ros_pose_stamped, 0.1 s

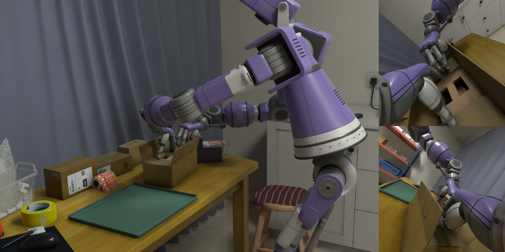R 501 -27 113, 24 52 -82, 34 74 58, 0, tips 15 42 123, 24 50 125, 6 50 125, -10 41 60. L 541 40 106, 10 -2 -99, -1 100 -2, 96, tips 15 12 123, 24 -105 124, 7 -107 126, -10 -40 66. Base. Camera -400 1697 682, 43 -87 -24, -90 -44 -3
right_pose: {position: {x: 0.5009, y: -0.0266, z: 0.1133}, orientation: {x: 0.202, y: 0.932, z: 0.295, w: 0.064}}
right_gripper: {position: 0.0000}
right_thumb: {thumb_x: 0.0154, thumb_y: 0.0416, thumb_z: 0.1232}
right_index: {index_x: 0.0242, index_y: 0.0496, index_z: 0.1251}
right_middle: {middle_x: 0.0056, middle_y: 0.0496, middle_z: 0.1249}
right_ring: {ring_x: -0.0100, ring_y: 0.0415, ring_z: 0.0602}
left_pose: {position: {x: 0.5415, y: 0.0397, z: 0.1057}, orientation: {x: -0.003, y: 0.999, z: -0.009, w: 0.052}}
left_gripper: {position: 0.0960}
left_thumb: {thumb_x: 0.0153, thumb_y: 0.0123, thumb_z: 0.1230}
left_index: {index_x: 0.0238, index_y: -0.1053, index_z: 0.1245}
left_middle: {middle_x: 0.0066, middle_y: -0.1065, middle_z: 0.1255}
left_ring: {ring_x: -0.0100, ring_y: -0.0398, ring_z: 0.0662}
base: {forward: 0.0000, left: 0.0000, turn_left: 0.000}

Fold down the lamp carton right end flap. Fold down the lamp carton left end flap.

right_pose: {position: {x: 0.5008, y: -0.0264, z: 0.1139}, orientation: {x: 0.202, y: 0.932, z: 0.295, w: 0.064}}
right_thumb: {thumb_x: 0.0158, thumb_y: 0.0437, thumb_z: 0.1230}
right_index: {index_x: 0.0233, index_y: 0.0483, index_z: 0.1243}
right_middle: {middle_x: 0.0060, middle_y: 0.0488, middle_z: 0.1243}
right_ring: {ring_x: -0.0100, ring_y: 0.0412, ring_z: 0.0599}
left_pose: {position: {x: 0.5416, y: 0.0397, z: 0.1008}, orientation: {x: -0.003, y: 0.999, z: -0.010, w: 0.053}}
left_thumb: {thumb_x: 0.0155, thumb_y: 0.0114, thumb_z: 0.1234}
left_index: {index_x: 0.0238, index_y: -0.1061, index_z: 0.1244}
left_middle: {middle_x: 0.0066, middle_y: -0.1067, middle_z: 0.1255}
left_ring: {ring_x: -0.0100, ring_y: -0.0399, ring_z: 0.0659}
